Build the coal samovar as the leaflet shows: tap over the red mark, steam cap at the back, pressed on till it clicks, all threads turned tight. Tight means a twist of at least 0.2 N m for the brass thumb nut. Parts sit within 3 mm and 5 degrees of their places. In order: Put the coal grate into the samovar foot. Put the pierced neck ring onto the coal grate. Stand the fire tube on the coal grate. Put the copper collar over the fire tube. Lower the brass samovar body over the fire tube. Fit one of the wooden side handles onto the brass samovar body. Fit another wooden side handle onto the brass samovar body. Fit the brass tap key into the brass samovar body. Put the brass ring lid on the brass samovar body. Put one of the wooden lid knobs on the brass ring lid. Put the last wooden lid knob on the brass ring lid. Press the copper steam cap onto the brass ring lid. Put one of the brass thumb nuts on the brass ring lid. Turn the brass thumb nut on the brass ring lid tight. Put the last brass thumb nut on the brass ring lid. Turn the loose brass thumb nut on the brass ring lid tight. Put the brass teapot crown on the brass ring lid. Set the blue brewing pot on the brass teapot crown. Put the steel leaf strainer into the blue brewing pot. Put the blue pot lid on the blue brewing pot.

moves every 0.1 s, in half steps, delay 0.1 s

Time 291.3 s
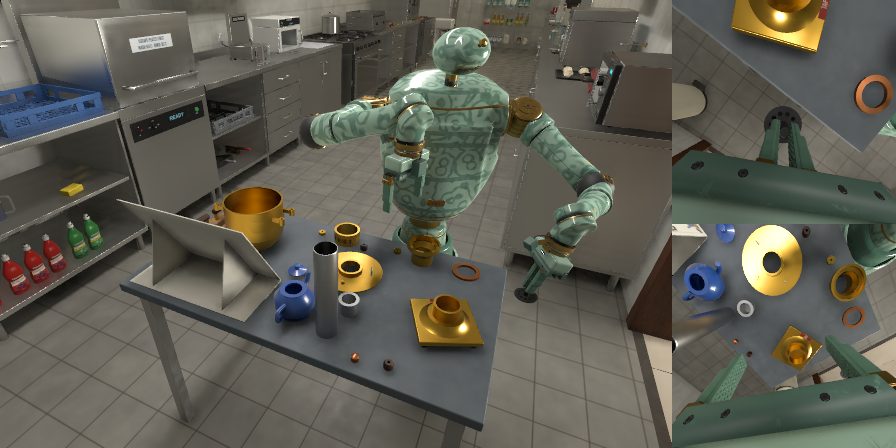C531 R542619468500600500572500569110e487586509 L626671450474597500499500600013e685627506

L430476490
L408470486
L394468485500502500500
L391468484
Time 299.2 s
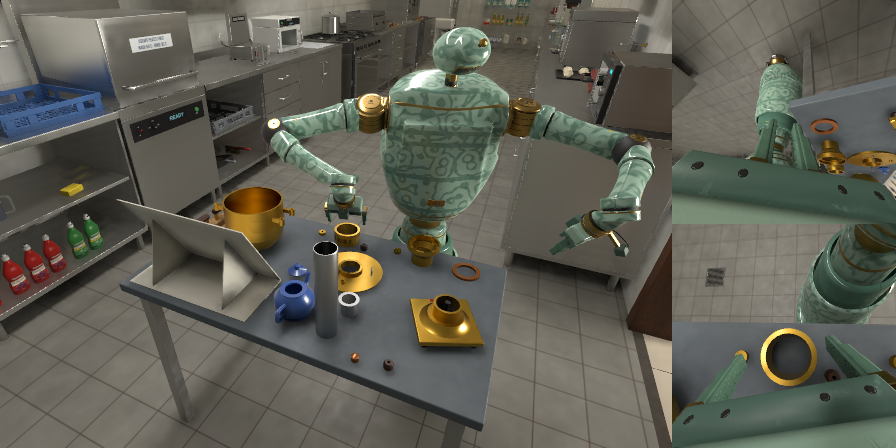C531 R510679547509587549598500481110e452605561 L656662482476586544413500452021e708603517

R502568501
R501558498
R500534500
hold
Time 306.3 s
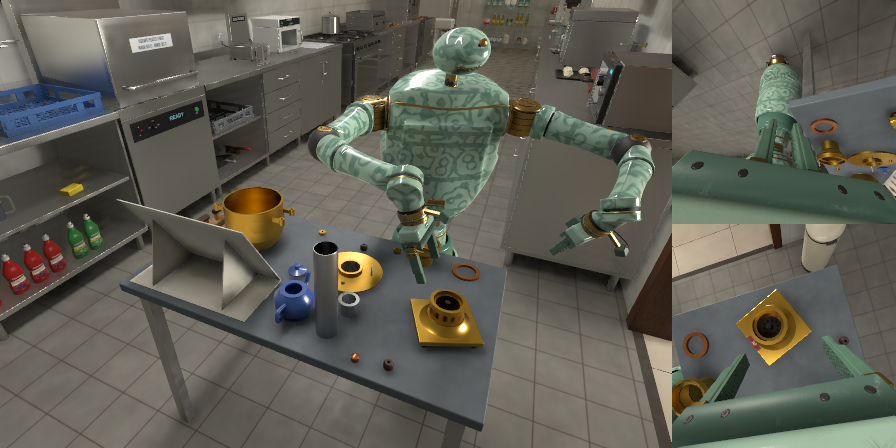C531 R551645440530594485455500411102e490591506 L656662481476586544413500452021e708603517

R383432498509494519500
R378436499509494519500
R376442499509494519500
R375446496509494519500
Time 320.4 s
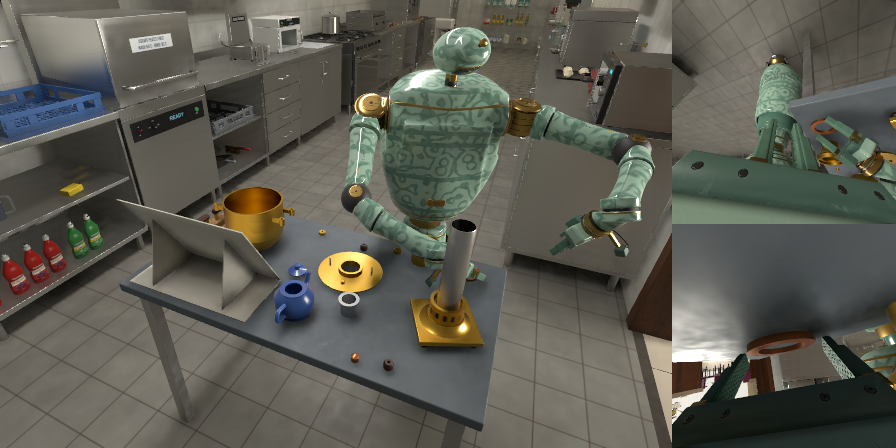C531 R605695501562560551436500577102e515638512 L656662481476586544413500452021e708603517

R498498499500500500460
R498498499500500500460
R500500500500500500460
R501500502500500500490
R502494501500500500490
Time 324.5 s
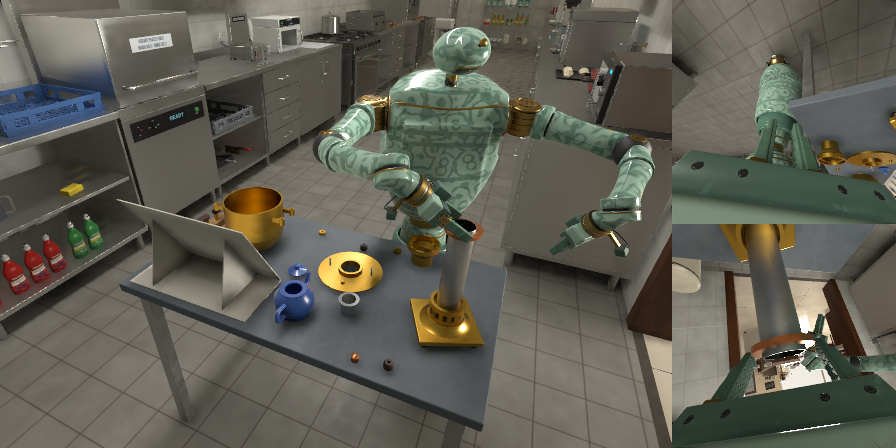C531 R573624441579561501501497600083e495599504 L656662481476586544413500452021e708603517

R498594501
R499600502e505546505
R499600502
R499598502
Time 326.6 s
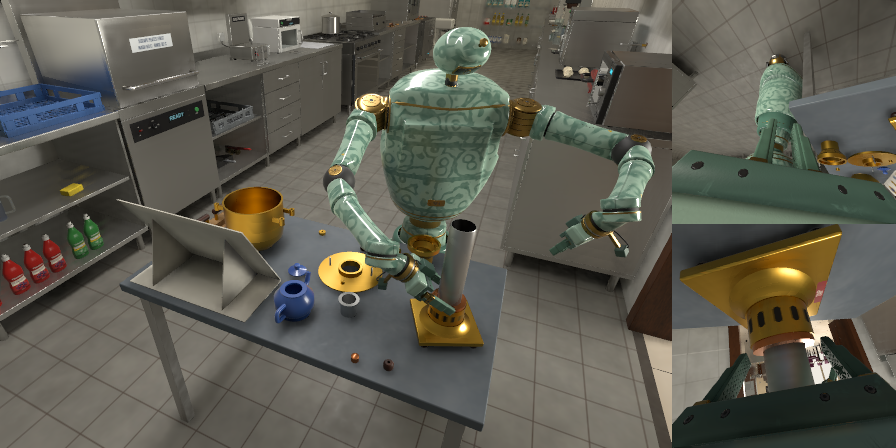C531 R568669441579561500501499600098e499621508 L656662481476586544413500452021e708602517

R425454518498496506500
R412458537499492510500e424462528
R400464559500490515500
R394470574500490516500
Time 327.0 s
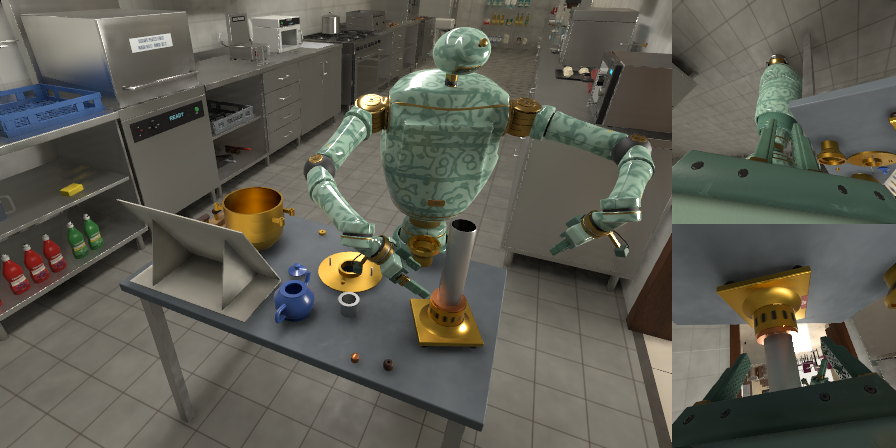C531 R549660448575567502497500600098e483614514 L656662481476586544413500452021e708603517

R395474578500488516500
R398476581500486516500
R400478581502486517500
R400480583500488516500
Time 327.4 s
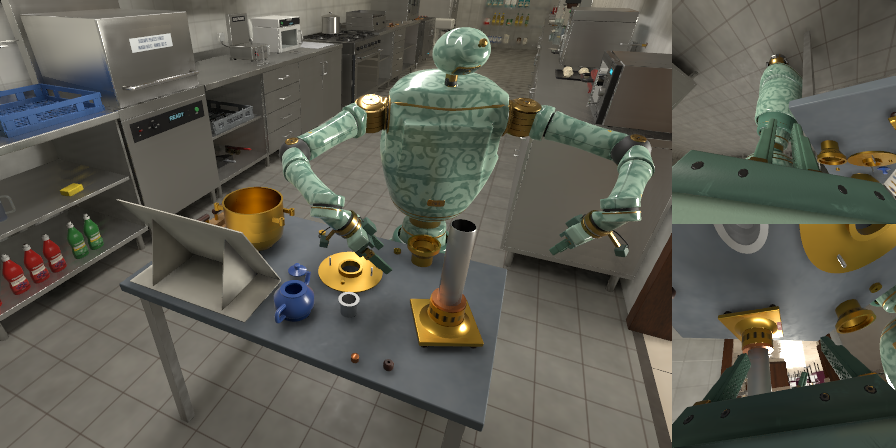C531 R527655465565575507488501599098e466607528 L656662481476586544413500451021e708603517

R400480583500488515500
R399480585500488516500
R399482585500488516500
R401482586498488516500
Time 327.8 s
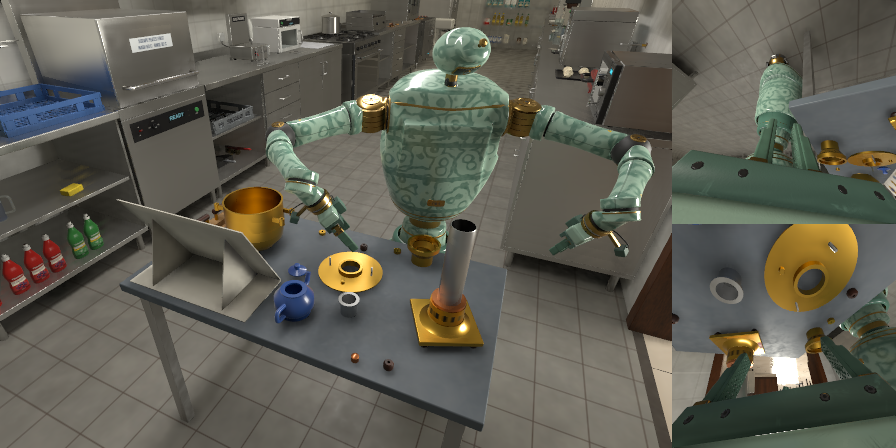C531 R506651482555583511481500598098e455601546 L656662481476586544413500452021e708603517

R401482586498486516500
R399482585498486516500
R401482586498488516500
R401482588498488516500
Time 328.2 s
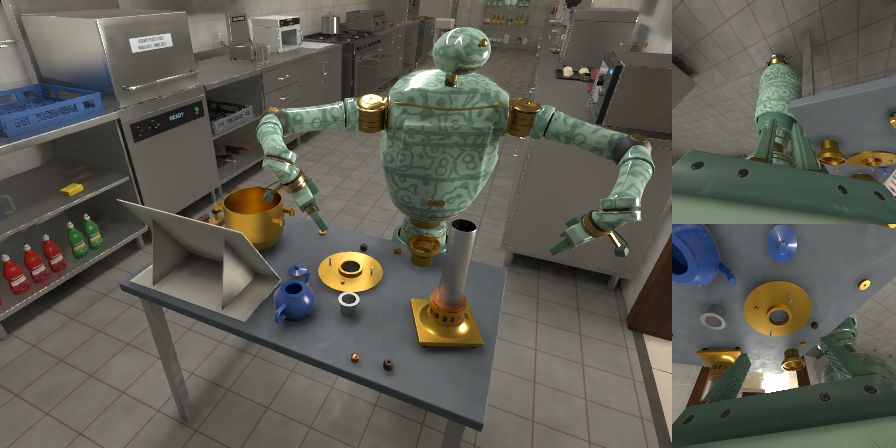C531 R484647500544589512472501596098e450596565 L656662481476586544413500451021e708603517

R401484588498488516500
R401484588495488517500
R402484588495488517500
R402486588496488515500e510488579
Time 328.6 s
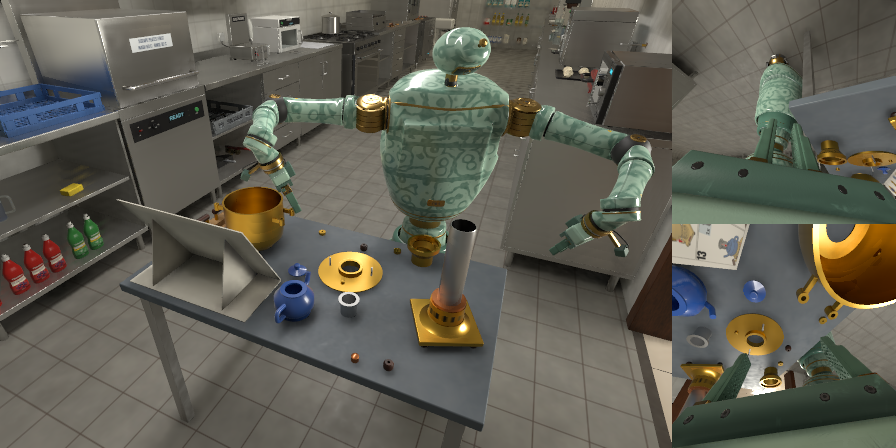C531 R464643518532594511464501593098e450590584 L656662481476586544413500452021e708603517

R401488588496488515500
R401490588496488515500
R402492590495488517500
R404498591494490517500e523504564
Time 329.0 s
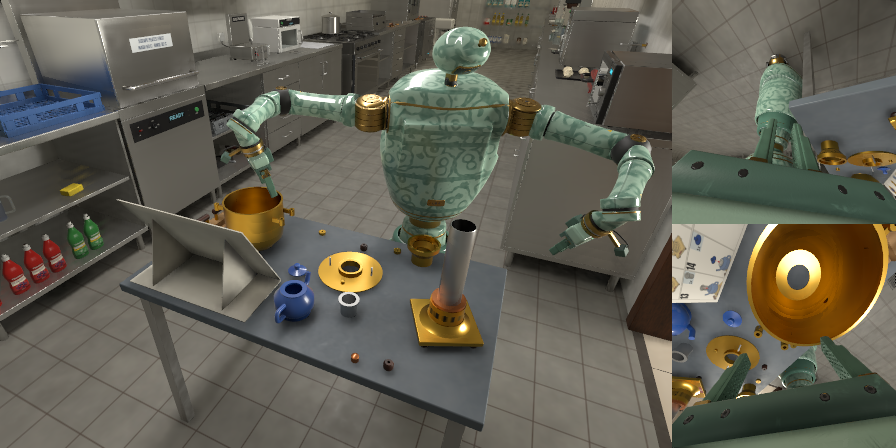C531 R445641534522597510457501590098e453589597 L656662481476586544413500451021e708602517

R404504591494490515500e524518560
R407520587494488515500e524528552
R417538582494488515500e523536545
R436566562494490515500e523548539
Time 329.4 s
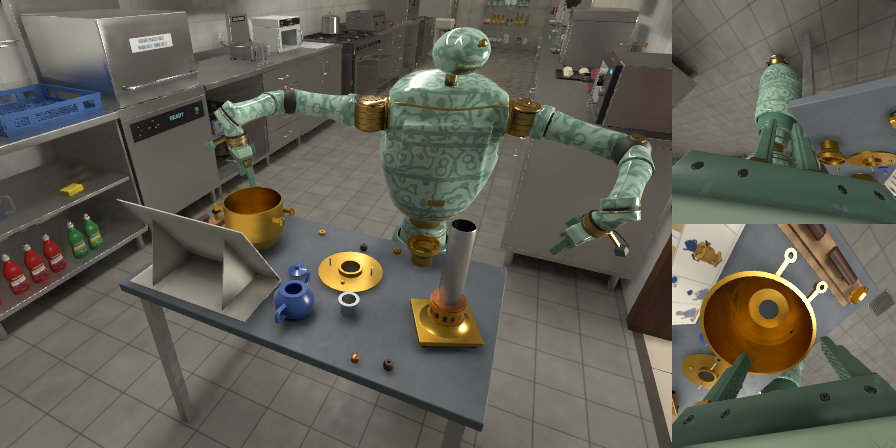C531 R423645555510599505449501586098e459594612 L656662482476586544413500452021e708603517

R456588540492490514500e518554527
R476590521493492513500e516554519
R489574510495494511500e512540511
R498542501498496508500e507522506
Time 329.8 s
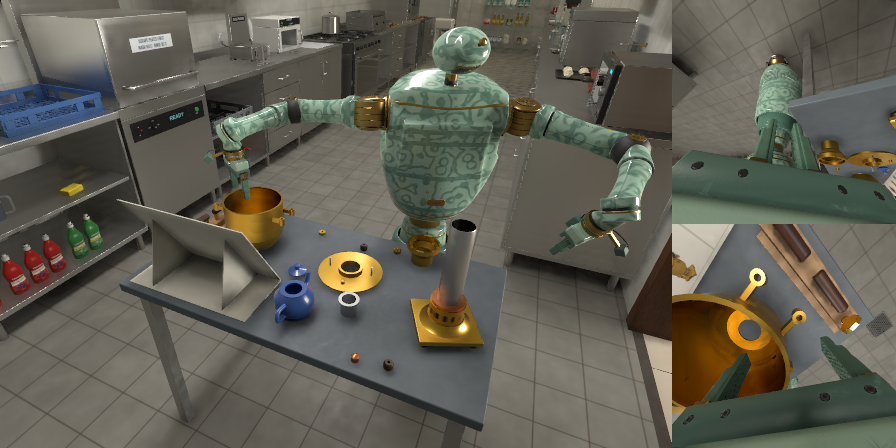C531 R417663561502600501444500583098e462604616 L656662482476586544413500452021e708603517

R498514499e502510501
hold
hold
hold
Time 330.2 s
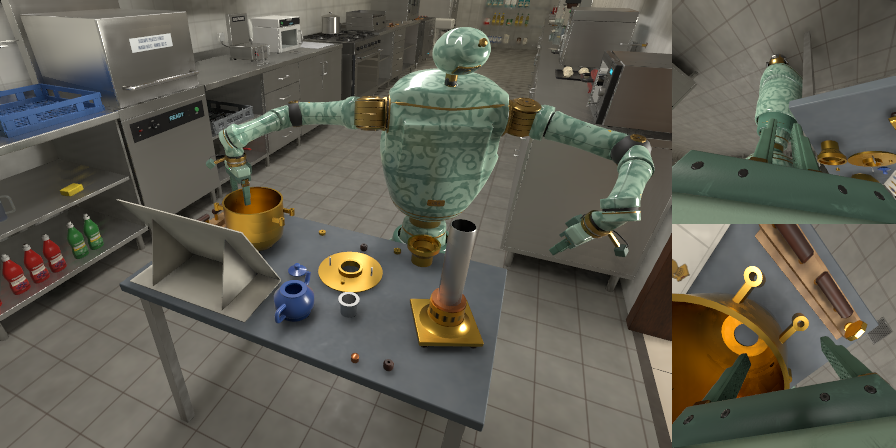C531 R417665560500600500443500582098e462606616 L656662481476586544413500452021e708603517

hold
R501494502e495456503 L500494500
R499478502498500499500e486384498 L499478502e498484506
R500462500e481340485 L501462502498500499500e498466508
R499452502e484342473 L501452502e496454507
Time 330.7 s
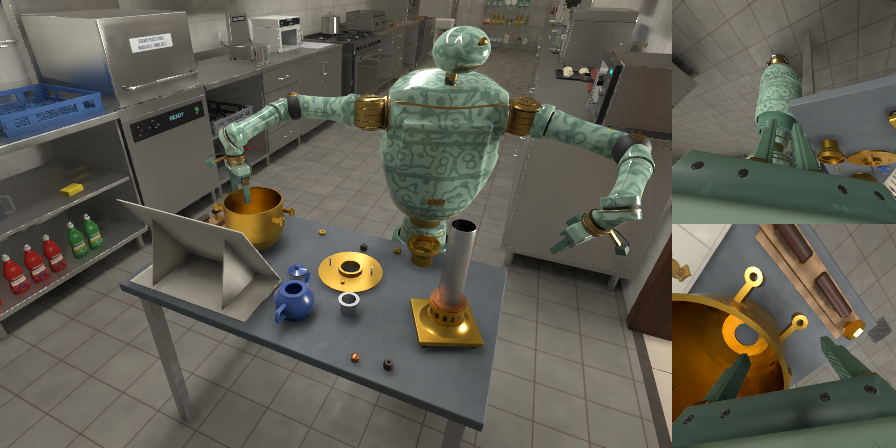C531 R417662560500600500443500582098e460585615 L656659481476587544413500451021e708599518

R500450500e490364468 L500448500e495450505
R500452500e494386467 L500452500e493452504
R499462502e494406467 L500464500e491460504
R499478502e494430467 L500482500e491472502
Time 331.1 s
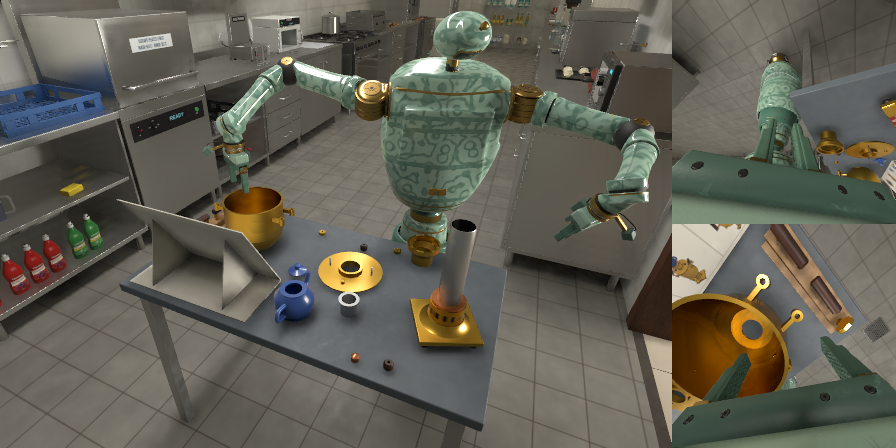C531 R417651560500600500443500582098e458560608 L656649482476587543413500452021e706589519

Re496462476
R502502501 L500502500
hold
hold
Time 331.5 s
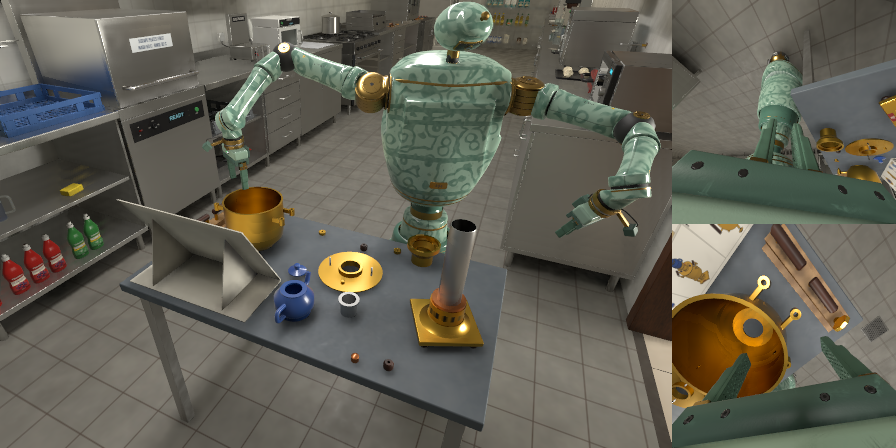C531 R417650560500600500443500582098e458555605 L656648481476587544413500452021e705587518

R499498502500500500460
R500498500500500500460
R500498500500500500460
R500498500500500500478
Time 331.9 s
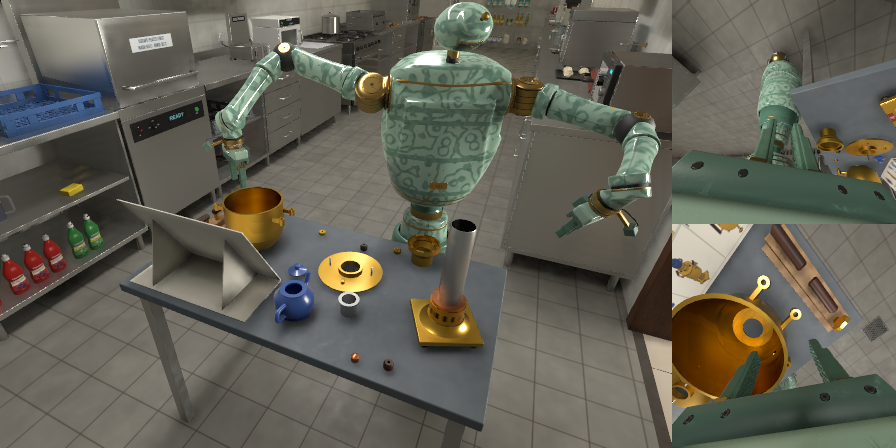C531 R417650560500600500443500582058e458555605 L656648481476587543413500452021e705587519

hold
hold
hold
R505506505
R510518509501502502500
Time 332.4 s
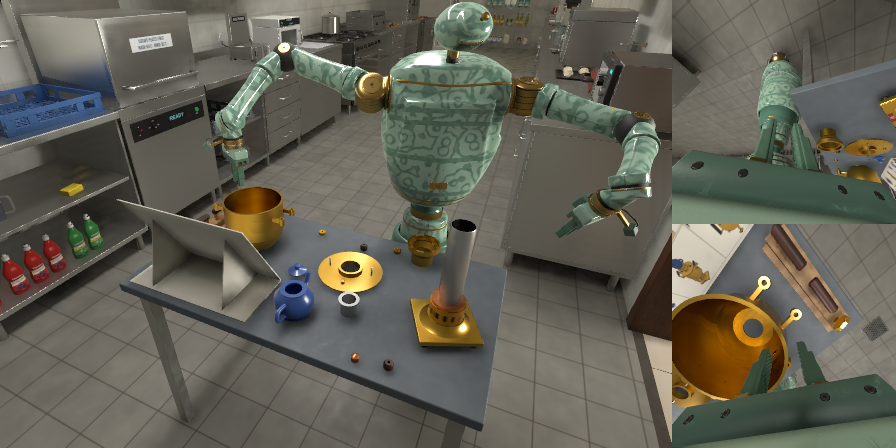C531 R417650560500600500443500582036e458555605 L656647481476587543413500452021e705587519

R508534508
R503550505500502500500
R500562500
R500568500
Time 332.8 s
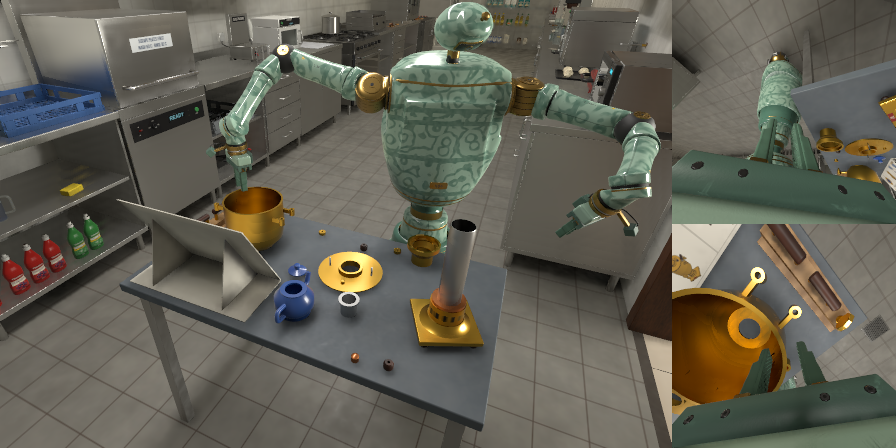C531 R418659562500600500445500583036e456559602 L656647481476587543413500451021e705587519

R500564500
R500554500
R500534500
R501514502
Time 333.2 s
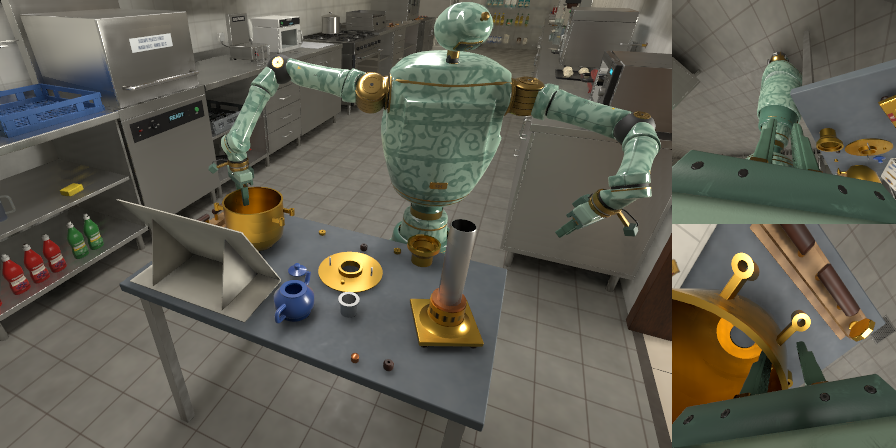C531 R418672562500600500445500583036e453565598 L656647481476587543413500451021e705587519

hold
hold
hold
hold
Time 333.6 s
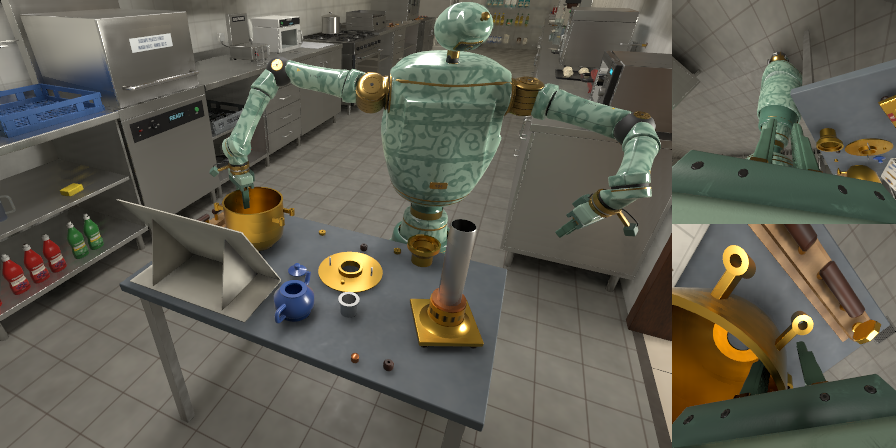C531 R418673562500600500445500583036e453565598 L656647481476587543413500452021e705587519

hold
R501500498
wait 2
R500498500500500500464
hold
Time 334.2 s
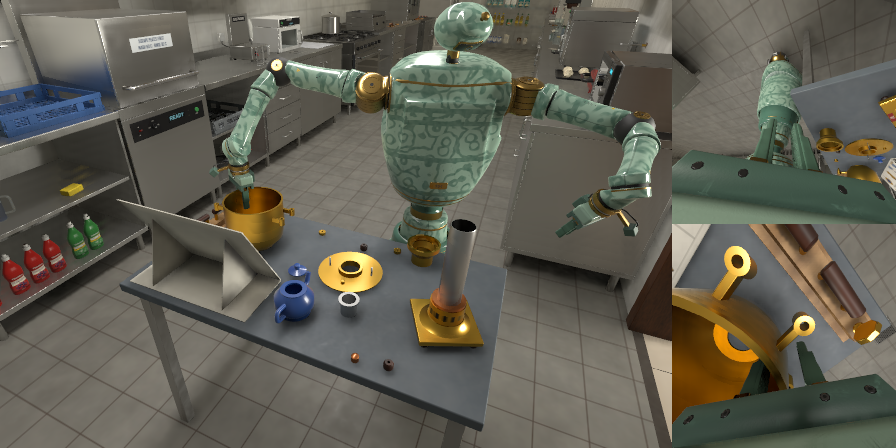C531 R418673561500600500445500583036e453565597 L656647481476587543413500452021e705587519

hold
hold
hold
R500488500
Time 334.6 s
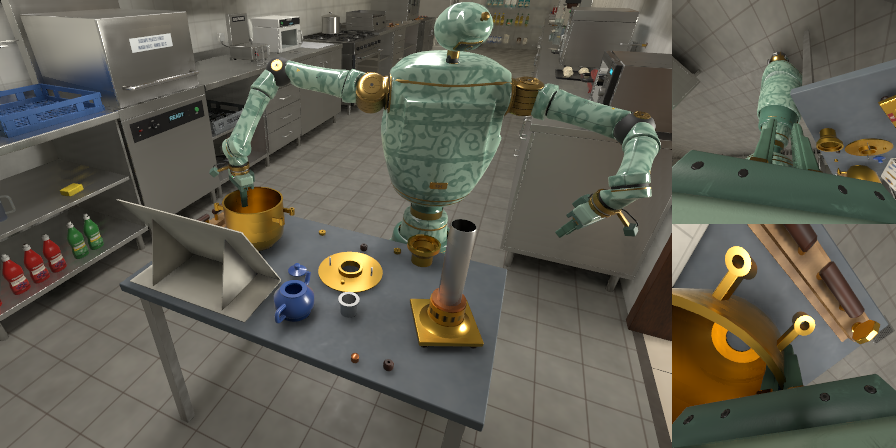C531 R418673561499600502445498583003e453565597 L656647481476587543413500452021e705587519

R500470500
R504446493
R507430481493498496500
R510420463493496496500
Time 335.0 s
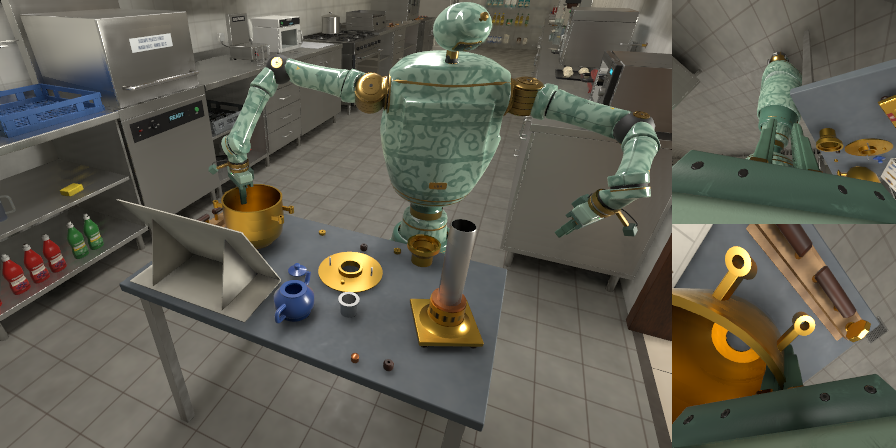C531 R418668561498600504444496583003e454563598 L655647481476587543413500452021e705587519

R511422443493494496500
R517430426493492496500e500498500
R521438419493492496500
R524438417491492496500
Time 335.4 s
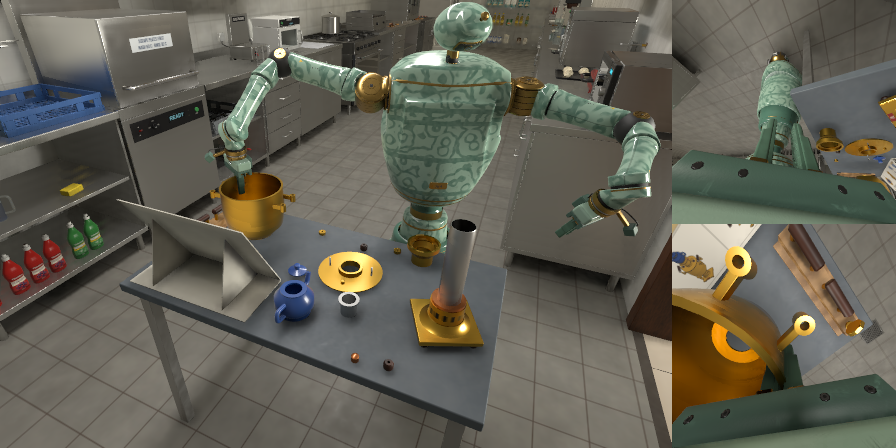C531 R420653549498600504440495580003e454559598 L656647481476587543413500452021e705587519

R527440420491492496500
R531442419491492496500
R533444420493492494500
R536444418491492494500
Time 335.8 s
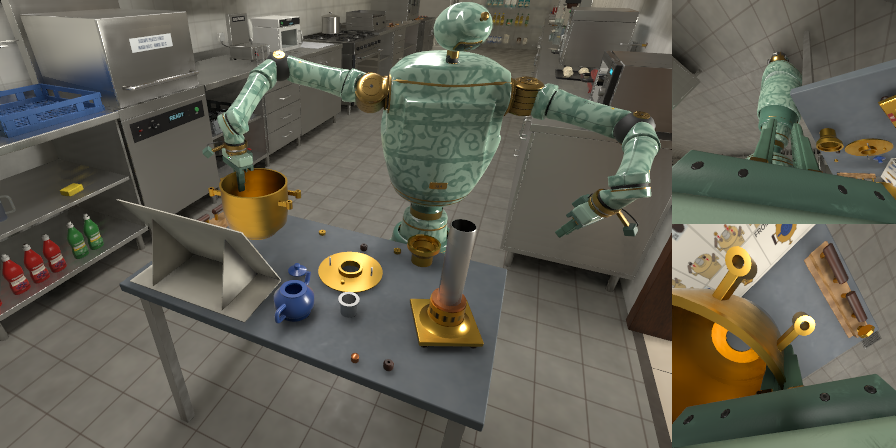C531 R426642532497600504435495576003e452562592 L656647481476587543413500452021e705587519

R540444419491492496500
R544444420491492494500
R545444423491490494500
R547446423491492494500
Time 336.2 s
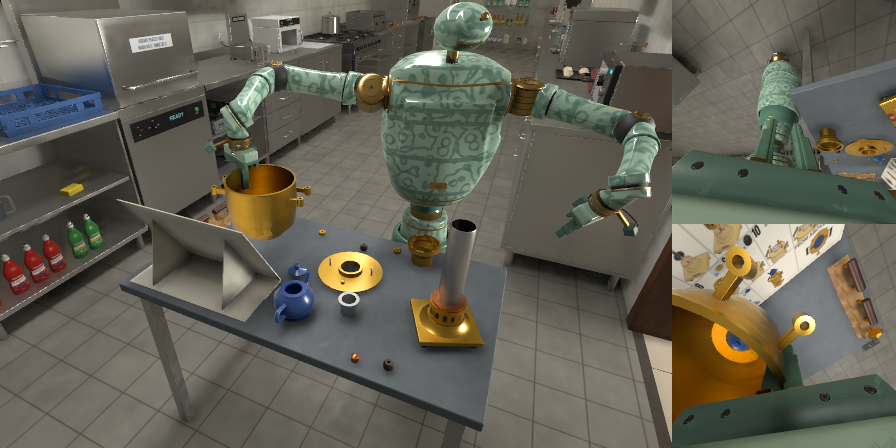C531 R434632515497600504431495572003e450571583 L656647481476587543413500452021e705587519

R551446424493492494500
R555446425494490492500e506568429
R556446428491492494500
R560442429491492494500
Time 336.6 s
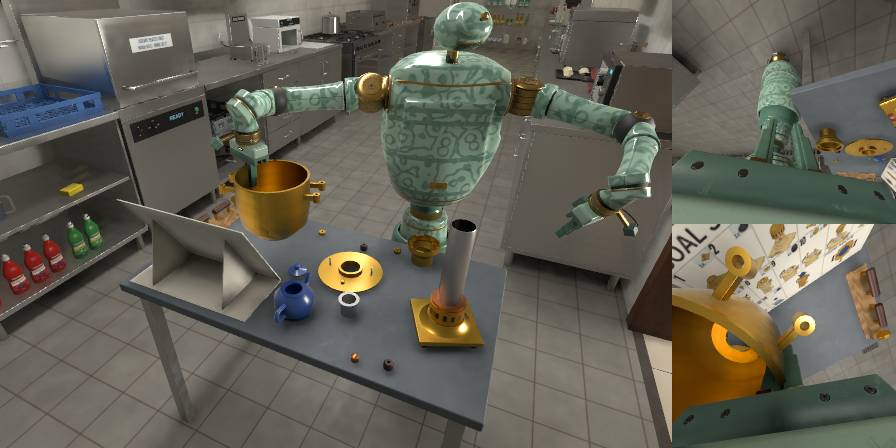C531 R443623500497600504426495567003e451586566 L656648481476587543413500452021e705587518

R563444434494490492500
R564446436493490494500e517482434
R566446437491492494500e517466442
R569444442492492492500e519464449
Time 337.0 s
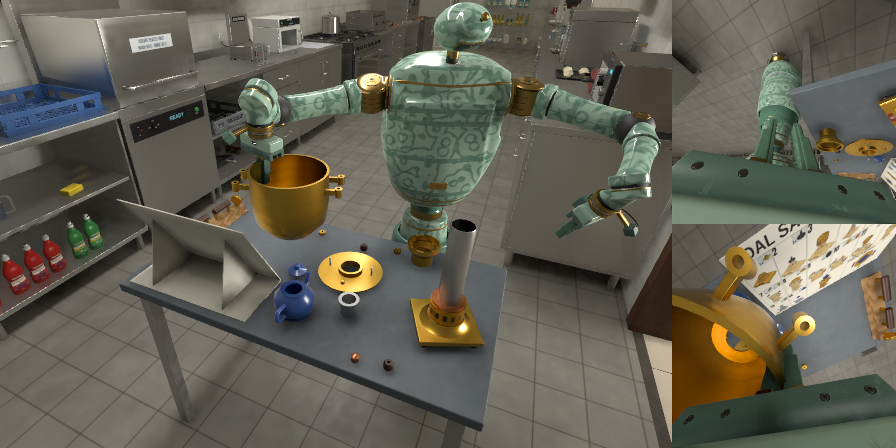C531 R454615488496600504423495563003e455585554 L656648481476587543413500452021e706587519

R572444445494492492500e523460452
R575446449493492494500e524454455
R577448452493492494500e526442457
R578448454494494492500e530452458 Le501504502
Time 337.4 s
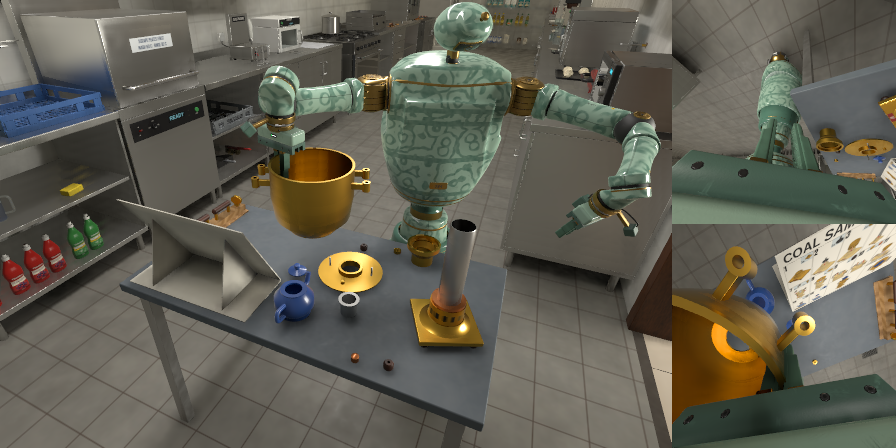C531 R471604474497600503419495558003e462572539 L656648481476587543413500452021e705587518

R580448457494496492500e534458457 Le501502502
R583450460e537456460
R582452464495498495500
R585452467
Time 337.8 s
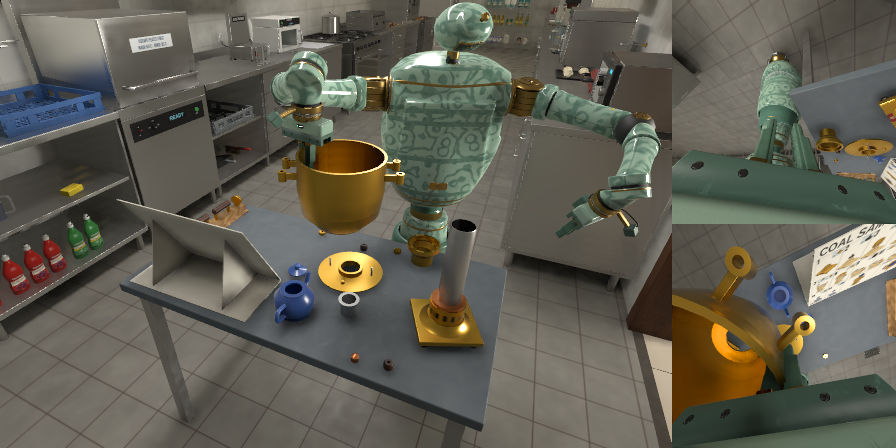C531 R487596465497600503418496557003e471563528 L656648481476587543413500451021e706588519

R589454469
R590456474
R591458476
R592462479
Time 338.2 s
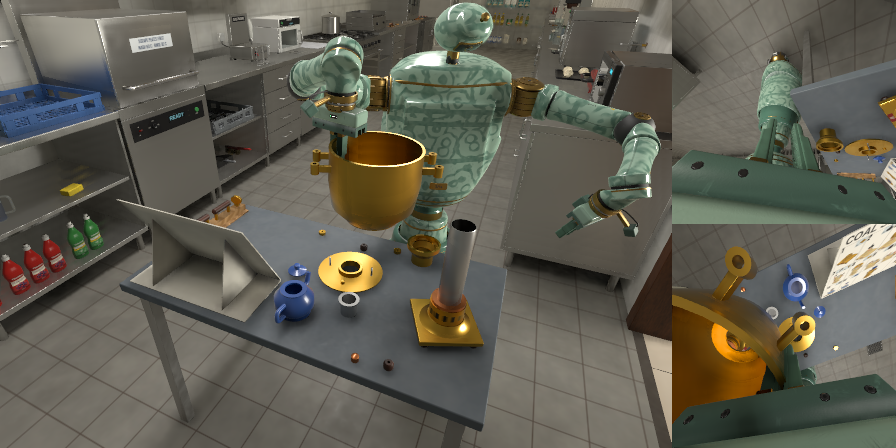C531 R506589458497600503418496556003e484555520 L656648481476587543413500452021e706588519

R593464483
R594468487e552486474
R596470490
R597476494
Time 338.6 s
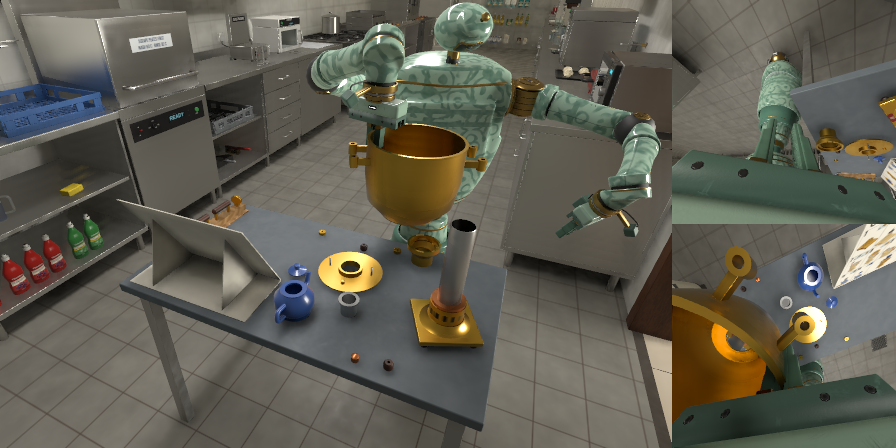C531 R526583454497600503418496557003e497551513 L656647481476587543413500452021e705587519

R596482496
R591492501
R581504505
R561516506
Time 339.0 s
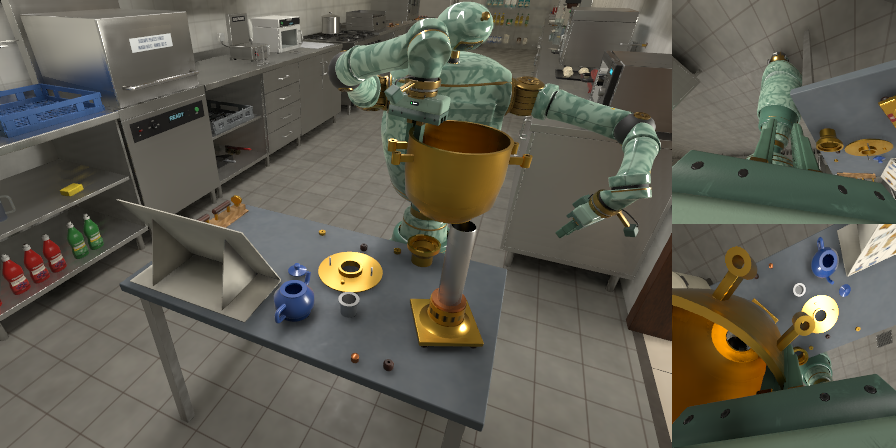C531 R546583454497600502418496557003e510549510 L656648481476587543413500452021e705587519

R538524506
R519518505
Re486518498
R501492502
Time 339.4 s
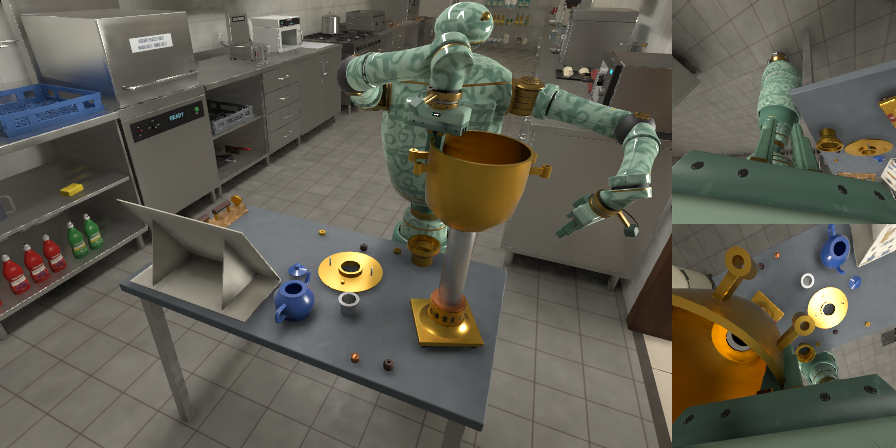C531 R553589454496600503417495556003e511552508 L656648481476587543413500452021e705588519

R500490500494500490500
R502488501492500490500
R501490502
hold
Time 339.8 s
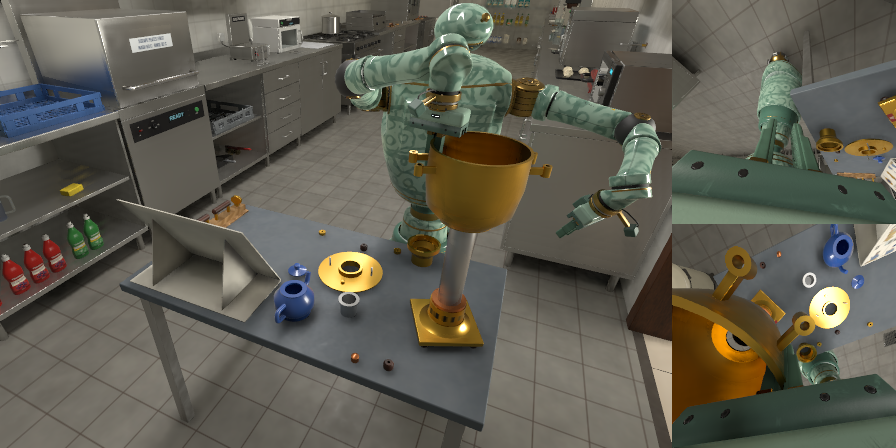C531 R553588454498600501417498556003e510553508 L656648481476587543413500451021e706588519

R501490502496500491500
hold
hold
hold
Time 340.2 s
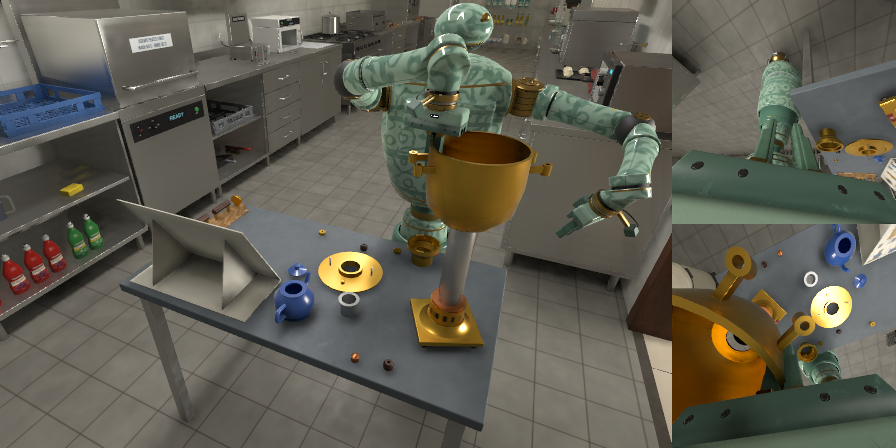C531 R553589454499600501417499556003e509553508 L656648481476587543413500452021e706588519

hold
R504490501494500492500
hold
hold
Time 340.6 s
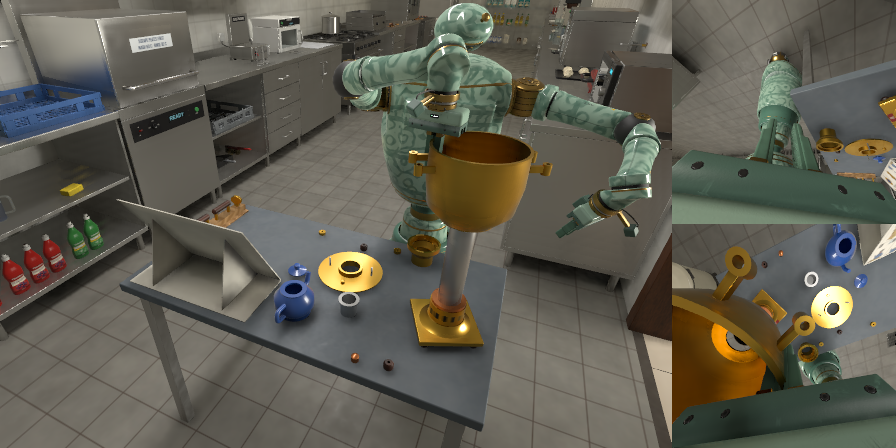C531 R553589454500600500417500556003e509553508 L656648481476587543413500452021e706588519

R501488502
hold
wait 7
R501500504497500495500
R500508508497500497500
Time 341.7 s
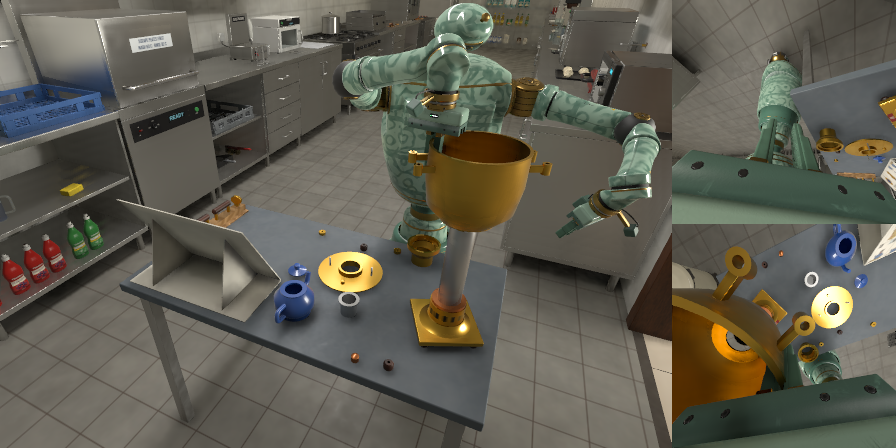C531 R553589454500600500417499556003e509553508 L656648481476587543413500452021e706588519

R500504506
hold
R503488503
hold
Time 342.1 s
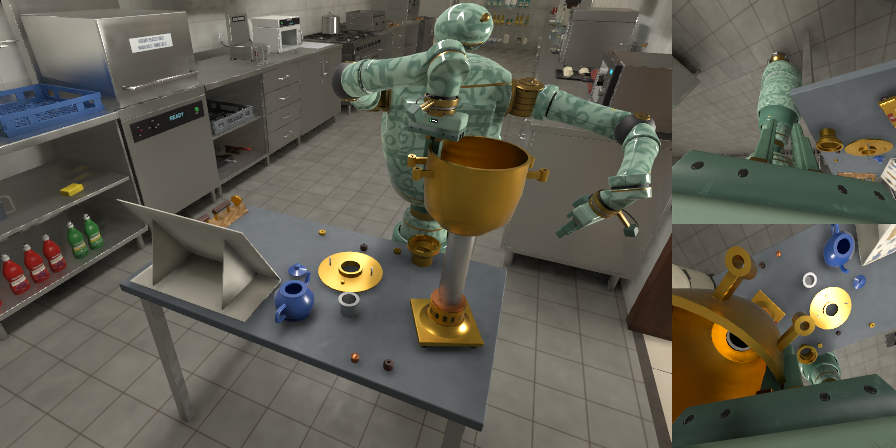C531 R552591455498600501417498556003e508554508 L656648481476587543413500452021e706588519

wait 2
R503488503
hold
R505488503
hold
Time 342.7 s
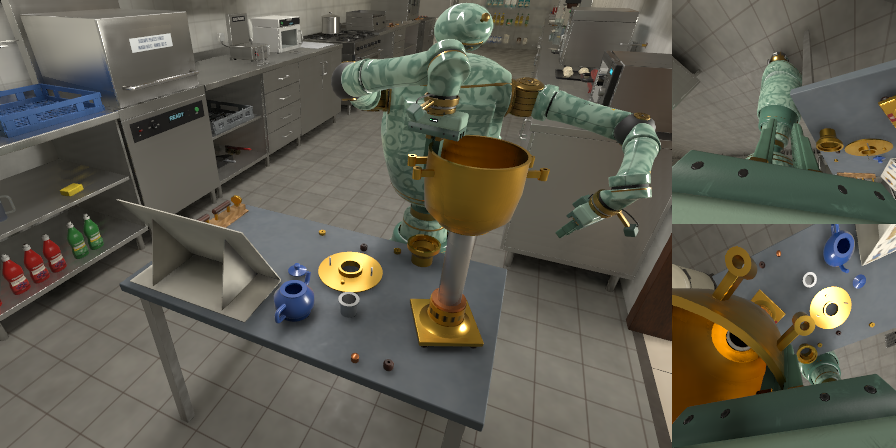C531 R553591455498600501417498556003e508554508 L656648481476587543413500452021e706588519

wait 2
R499490502
R498492501498502493500
R500500500
R502506501
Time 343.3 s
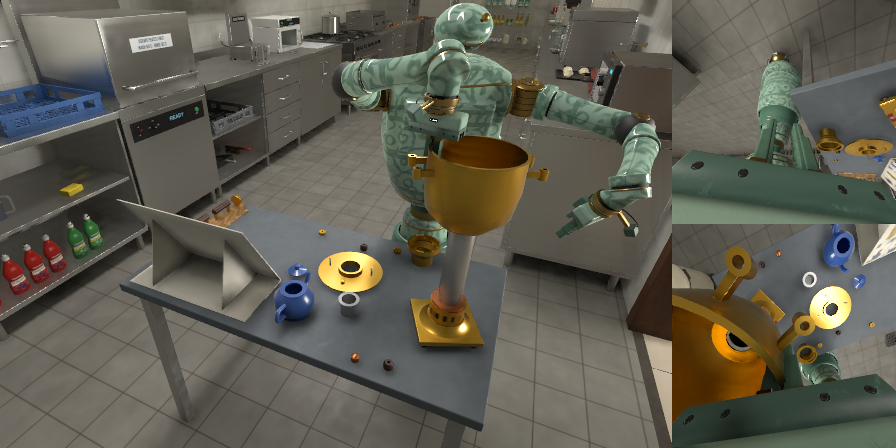C531 R552591455498600502418497557003e508554508 L656648481476587543413500452021e706588519

R501502502
R501494502
hold
hold
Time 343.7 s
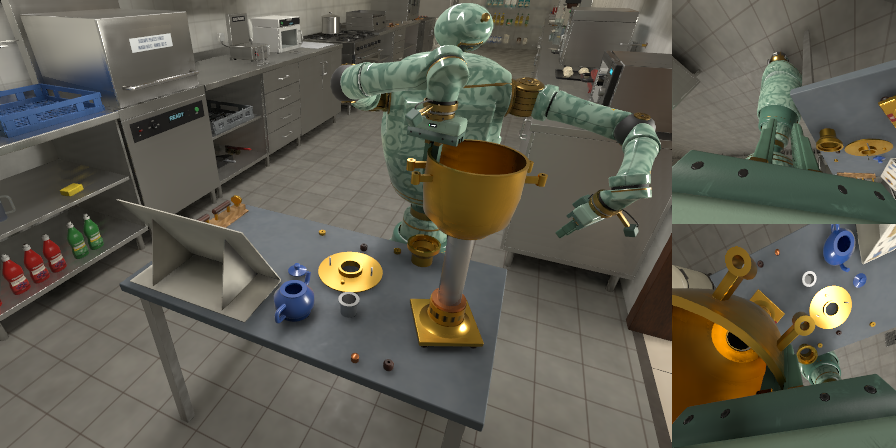C531 R552594455498600502418497557003e508555508 L656648481476587543413500452021e706588519

R503518503
R503550503
R499570502
R502572501
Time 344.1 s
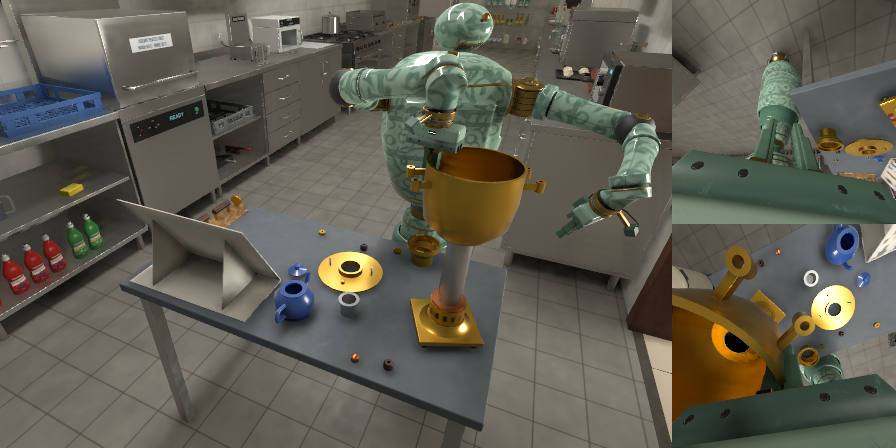C531 R552602455498600501418498557003e505562507 L656648481476587543413500452021e706588519

R501574502
R501576502
R501576502e495560495
R501574502e497560495
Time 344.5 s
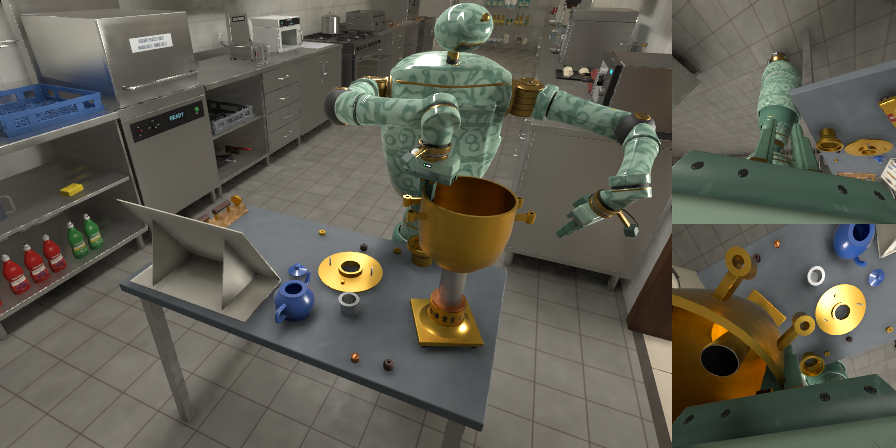C531 R552620455498600501418498557003e503574506 L656648481476587543413500451021e705587519

R501572504e497554495
R501574504e495552497 L501502504502500501500
R501556502e499538498
R501540504e501530498
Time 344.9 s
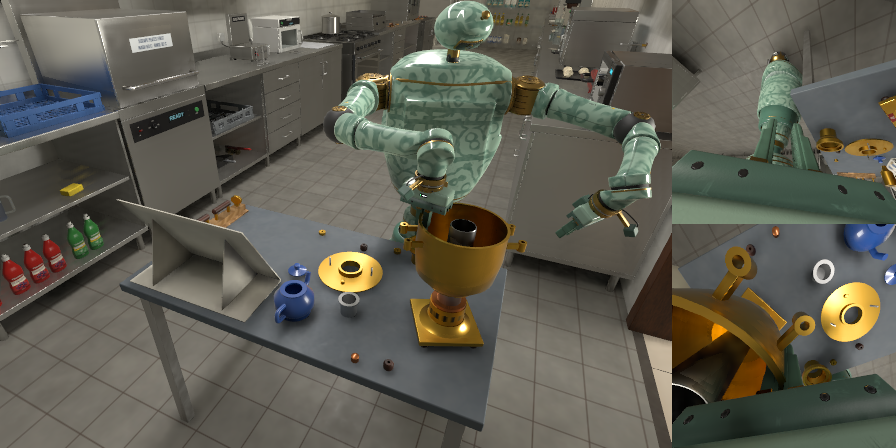C531 R552638455498600502418497557003e503584506 L656648481476586544413500452021e705587518

R503514503e499518496
R501498502e497506495
Re499500498
R501488502 L499496502
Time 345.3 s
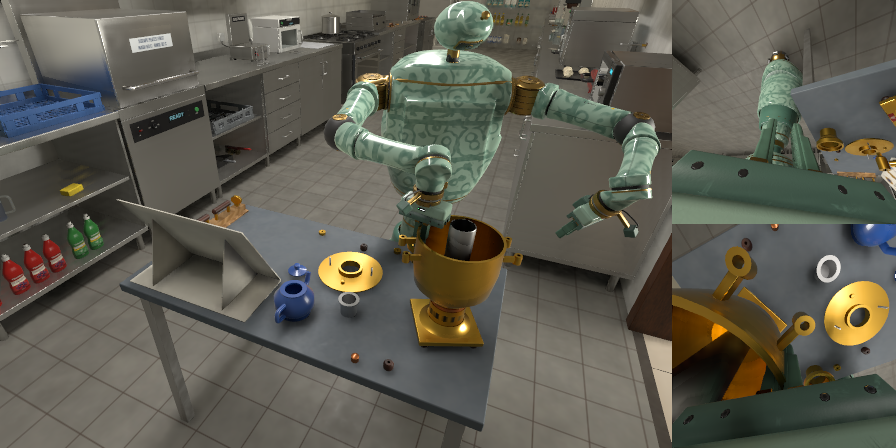C531 R552643455498600502418497557003e503586506 L656648481476586544413500452021e705587518

hold
hold
R504500499495498495500
R504508499
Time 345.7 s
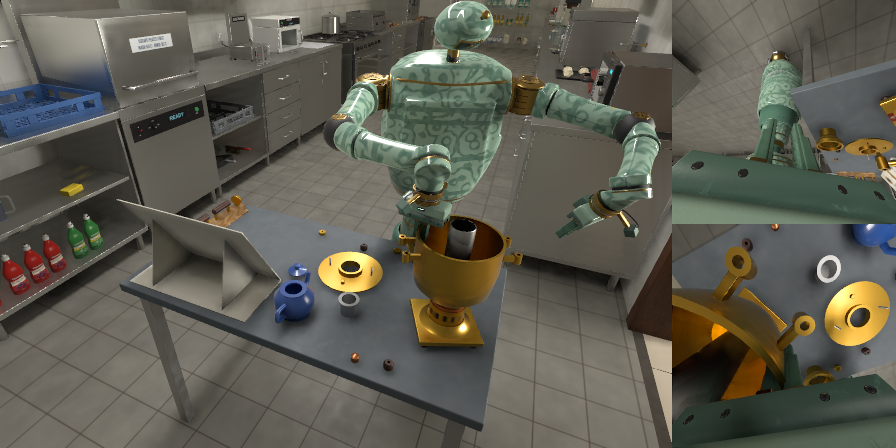C531 R552643455498600501418498557003e503587507 L656648481476586544413500452021e705587518

R504508501
R502502501
R504500501495500495500
R504500501497500495500
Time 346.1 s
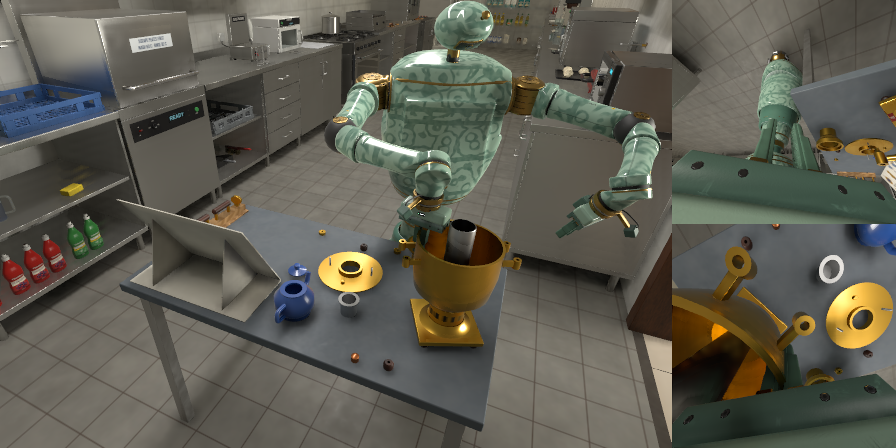C531 R552646455497600501417497556003e504588507 L656648481476586544412500452021e705587518

hold
hold
hold
R502494501
